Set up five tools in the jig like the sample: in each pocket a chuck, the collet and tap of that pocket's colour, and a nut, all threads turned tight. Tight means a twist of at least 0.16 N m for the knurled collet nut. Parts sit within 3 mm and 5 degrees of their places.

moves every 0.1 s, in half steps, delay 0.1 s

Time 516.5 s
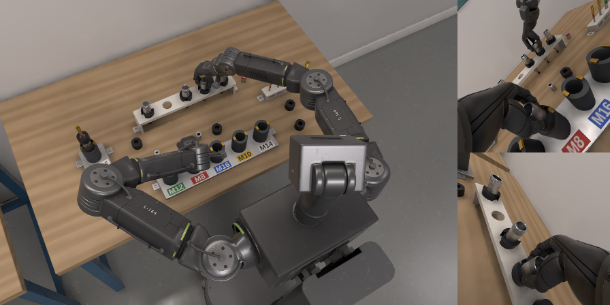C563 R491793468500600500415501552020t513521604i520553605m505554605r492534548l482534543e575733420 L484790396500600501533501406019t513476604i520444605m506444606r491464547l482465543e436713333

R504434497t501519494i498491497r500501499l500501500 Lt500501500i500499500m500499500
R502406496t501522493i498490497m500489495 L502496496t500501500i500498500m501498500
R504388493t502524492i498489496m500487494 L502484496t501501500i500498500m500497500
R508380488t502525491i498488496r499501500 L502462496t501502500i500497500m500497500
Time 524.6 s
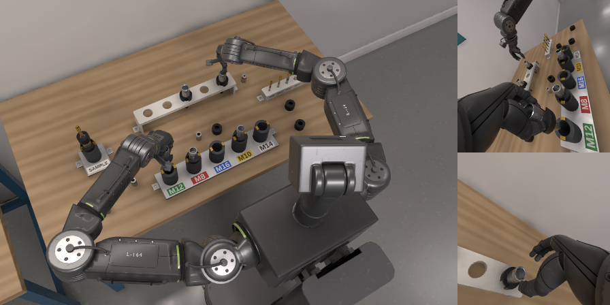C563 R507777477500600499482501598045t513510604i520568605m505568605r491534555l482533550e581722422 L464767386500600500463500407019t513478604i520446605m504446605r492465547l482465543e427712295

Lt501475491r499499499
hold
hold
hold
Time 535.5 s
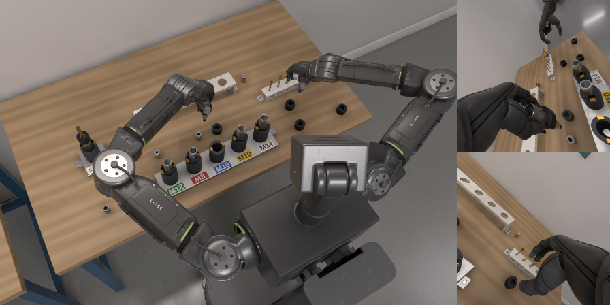C563 R571768455500600498443501582043t512511605i520567605m505567605r492534555l482533550e651712400 L495761423499600500442500419019t512478604i520446605m504446605r492466548l482466544e441711340

R572498566504416502500e506540501 L544506413499554497500
R566500560504422502500 L540512422498548499500
R554500552504432502500 L531520439498538499500
R540500541504446502500 L519524458498526499500
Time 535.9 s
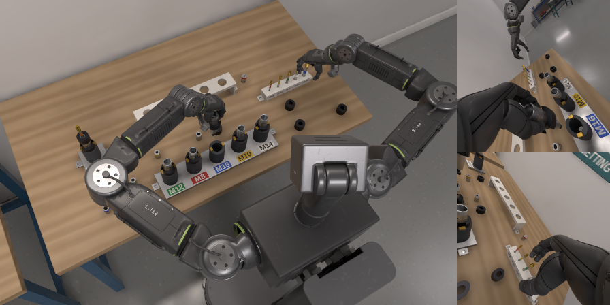C563 R582768466500600498413501550043t512511605i520567605m505567605r492534555l482533550e651717400 L502762410500600501421500438019t512478604i520445605m504446605r492466548l482466544e438715337

R525500526504462502500 L510522476
R515500514504476502500 L505516487
R509500505503488499500 L501508494
L500502496500502500500e503498504
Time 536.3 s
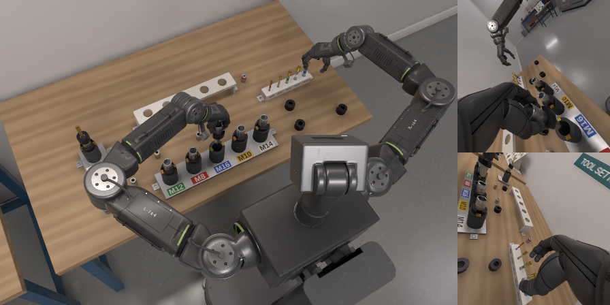C563 R587769471499600500405500530043t512511605i520567605m505567605r492534555l482533550e648717403 L503766407500600500416500445019t512478604i520445605m504446605r492466548l482466544e438717336

hold
hold
hold
hold
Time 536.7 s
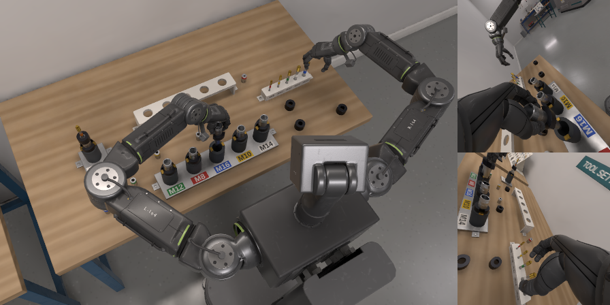C563 R587769471500600500404500529043t512511605i520567605m505567605r492534555l482533550e648717403 L503767407500600500416500446019t512478604i520445605m504446605r492466548l482466544e438717336

L500496496
hold
L500504496500498500500
L499514497500496500500
L501532498500494500500
L501550498500494500500
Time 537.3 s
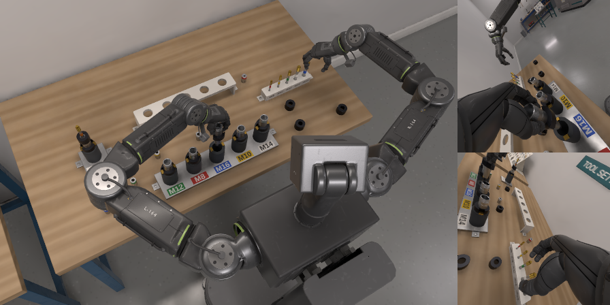C563 R587769471500600500404500529043t512511605i520567605m505567605r492534555l482533550e648717403 L503769407500600500417500445019t512478604i520446605m504446605r492466548l482466544e438718337

L500566496500494500500
L500572496e504530509
L500566496
L500558496
